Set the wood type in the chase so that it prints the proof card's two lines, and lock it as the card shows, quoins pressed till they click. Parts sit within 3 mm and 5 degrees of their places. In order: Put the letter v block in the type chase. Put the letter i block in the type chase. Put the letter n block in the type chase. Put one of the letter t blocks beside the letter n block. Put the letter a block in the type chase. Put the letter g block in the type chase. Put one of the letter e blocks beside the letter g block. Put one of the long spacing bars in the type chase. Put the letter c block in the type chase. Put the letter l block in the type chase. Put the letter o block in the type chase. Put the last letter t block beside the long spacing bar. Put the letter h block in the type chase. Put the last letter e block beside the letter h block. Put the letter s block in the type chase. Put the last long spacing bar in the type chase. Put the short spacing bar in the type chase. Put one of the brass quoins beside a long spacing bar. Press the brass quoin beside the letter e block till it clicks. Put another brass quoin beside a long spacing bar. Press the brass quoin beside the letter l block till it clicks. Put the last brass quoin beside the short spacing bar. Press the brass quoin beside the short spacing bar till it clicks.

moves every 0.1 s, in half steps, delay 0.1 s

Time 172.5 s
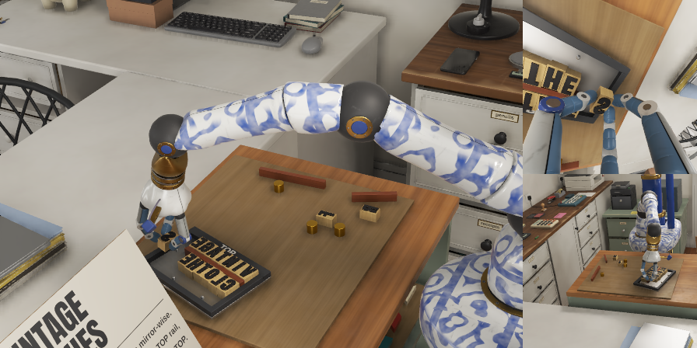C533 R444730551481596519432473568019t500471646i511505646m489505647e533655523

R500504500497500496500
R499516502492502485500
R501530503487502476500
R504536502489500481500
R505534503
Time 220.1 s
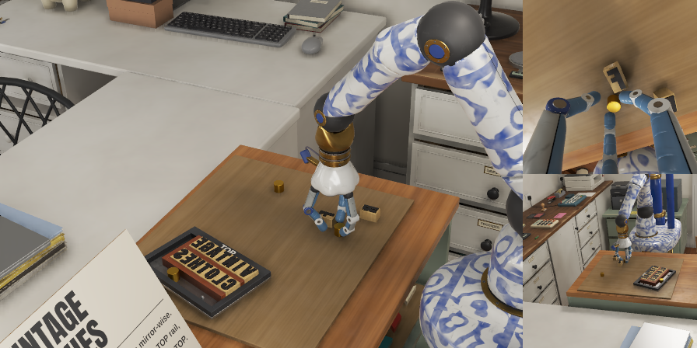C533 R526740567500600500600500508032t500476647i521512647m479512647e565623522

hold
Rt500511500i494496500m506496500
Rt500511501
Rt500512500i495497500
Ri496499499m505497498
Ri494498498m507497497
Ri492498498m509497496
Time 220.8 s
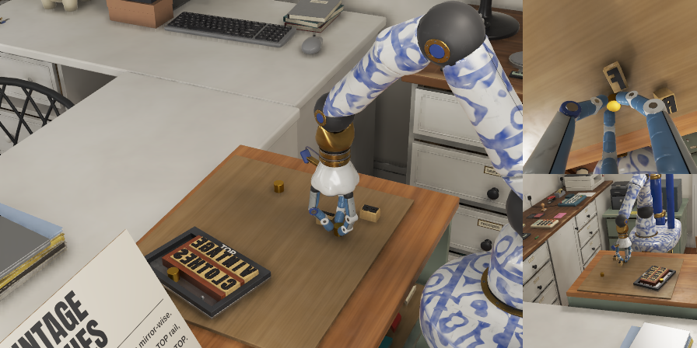C533 R526740567500600500600500508017t500489647i517509647m483509647e565623522

Rt500502499i491497497m510497496
Rt500503498i489497496m511497495
Rt500504497i488497495m512498494
Ri487497494m513498494
hold
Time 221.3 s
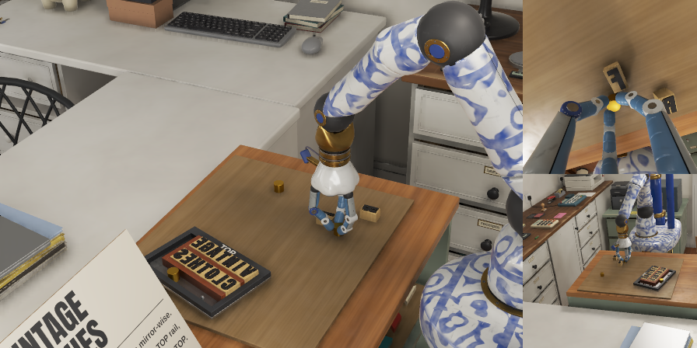C533 R526740567500600500600500508015t500490646i517509647m484509646e565623522

hold
R500490500
R500478500
R500470500
R496466498
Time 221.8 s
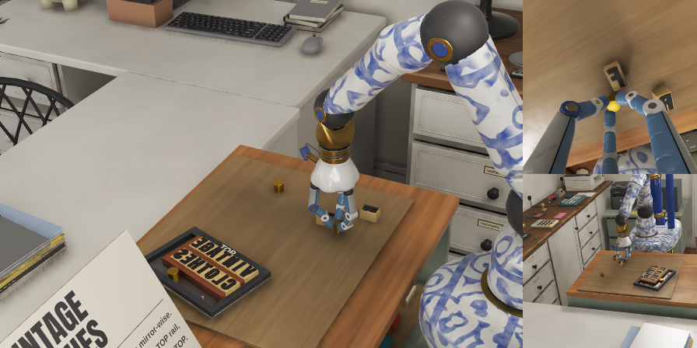C533 R526736567500600500600500509015t500490646i516509647m484509646e568622521

R478472485500494500500
R455480468500486500500
R431490450500478500500
R411498436500474500500
R403502430500472500500
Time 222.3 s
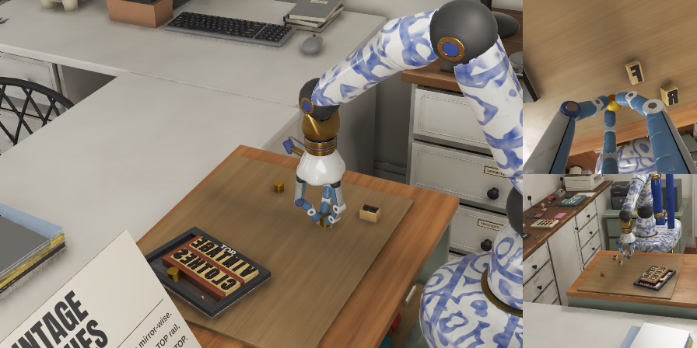C533 R514730558500600500598500521015t500490646i516509647m484509646e565623516

R401504429500470500500
R401504429499470502500
R402504427499470502500
R404502428499470502500
R401502429499470502500
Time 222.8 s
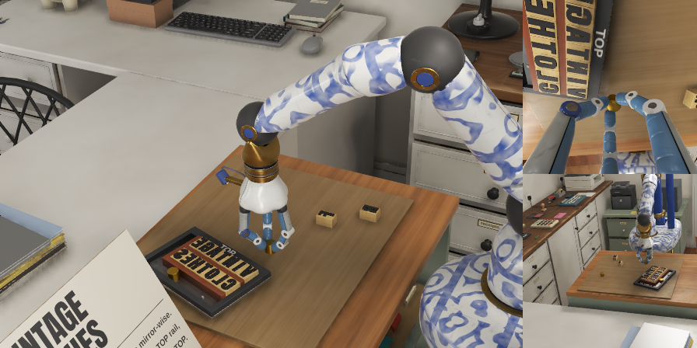C533 R487730538501600501588499548015t500490646i516509647m484509646e552632510

R401504429499470502500
R406504431499470502500
R423508444499476502500
R445512461499484502500
R471508482499492502500
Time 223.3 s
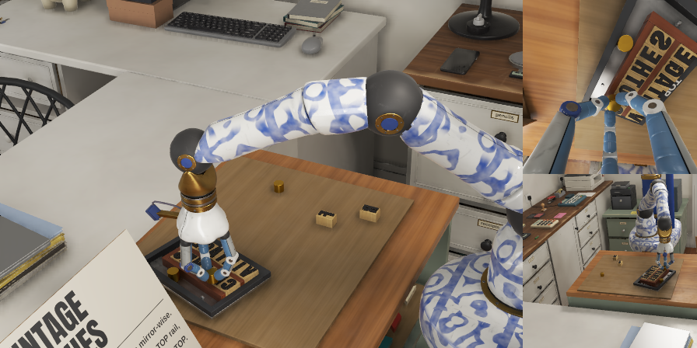C533 R464731520501600501573498568015t500490646i516509647m484509646e538646506

R491504496
hold
hold
hold
hold
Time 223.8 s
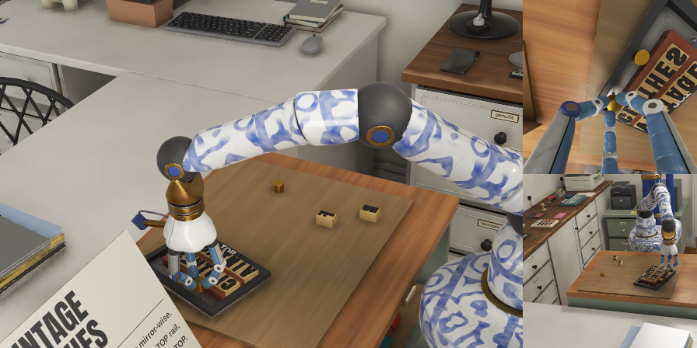C533 R461731518500600501571499570015t500490646i516509647m484509646e538647506

R502510501
R506516501
R506516501
R505510503
R503508504
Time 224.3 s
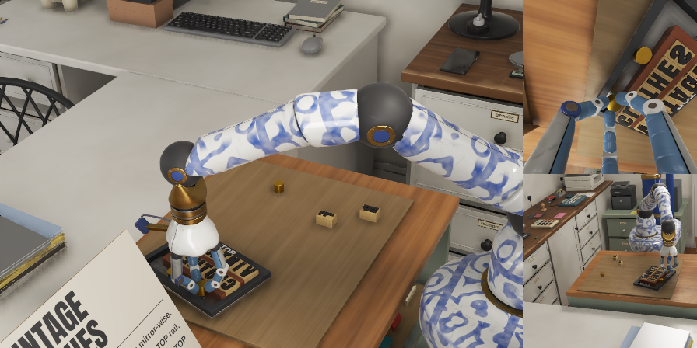C533 R462734519500600501571499570015t500490646i516509647m484509646e538647506

R502506501
R500508500
R500510500
R500514500
R500516500t500501501i497500499m501500501
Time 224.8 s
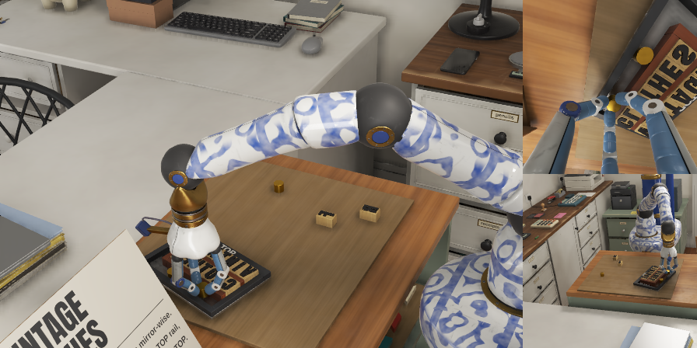C533 R462736519500600501571499570015t500490646i517508647m484509646e537648506

Ri496501499
Rt500501502i495501499m503499501
Rt500502501i494500499m506498499
Rt500503499i493499498m509497497
Rt500502499i494499498m508498497
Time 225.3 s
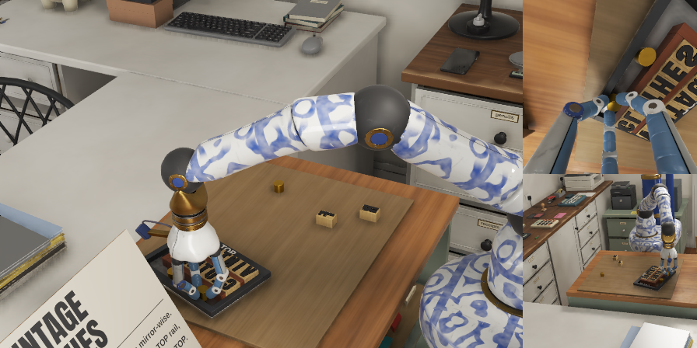C533 R462737519500600501571499570016t500490648i516510647m483509649e537648506

Rt500501499i498500499m502499499
Rt500499500i501500500m499501500
Rt500498500i501501500m498501500
Rt500498500i502501500m498501500
Rt500497500i502502500m497502500
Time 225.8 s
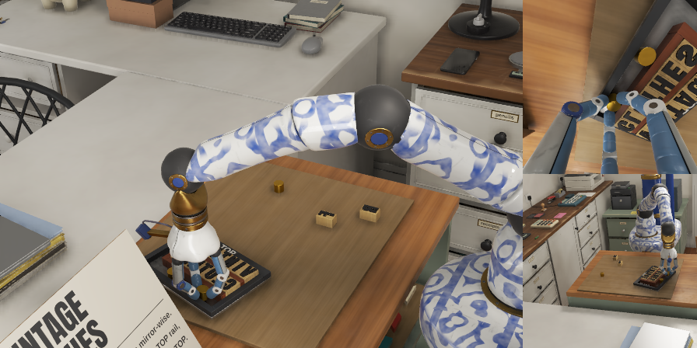C533 R462737519500600501571499570020t500488648i518510648m481510648e537648506

Rt500492500i504503500m496503500
Rt500484499i508505499m493505499
Rt500484498i508505499m494504498
Rt500492498i508506499m495504498
R502500501t500501500
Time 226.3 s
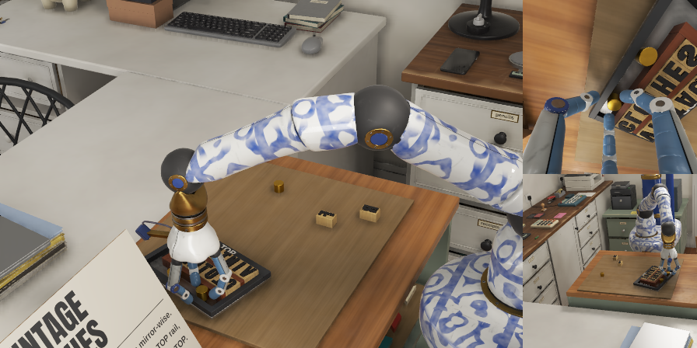C533 R462737518500600501571499570039t500472646i525512646m476513646e537648506

R500490500i505505501m498504500
R501480498i504505501
R510486485t500502500i500502501m501500501
R516496472t500501500i496498501m504497501
R512508479i494496500m505496500
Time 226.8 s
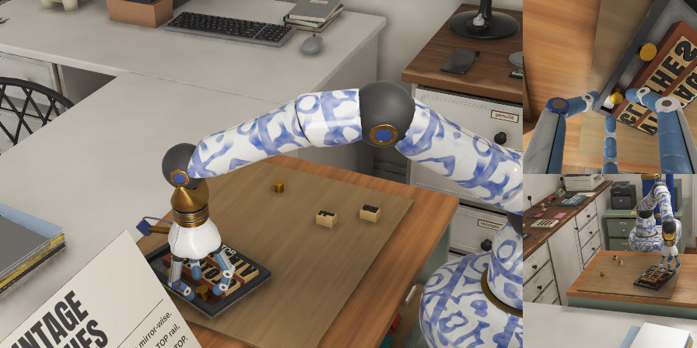C533 R464734515500600501572499570041t500476647i528517647m475515647e539645504

R503512493i494496500m504497500
R500516500i495496500
R501516498
R502520496i497497500
R500524496
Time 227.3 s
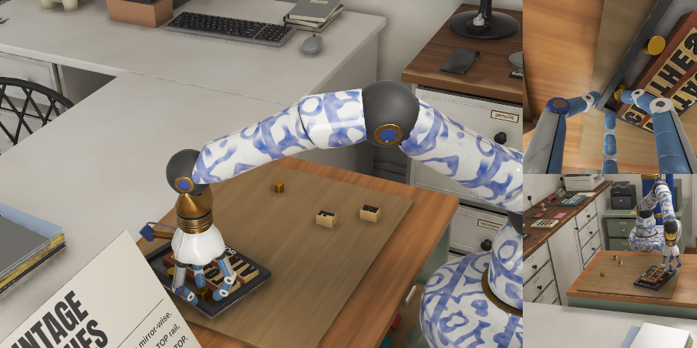C533 R464735515499600502572499570034t500476647i523513646m479512647e539645503

R500524496i497497501
Ri497497502
hold
R501520494
R501506494
R501494494i497497502
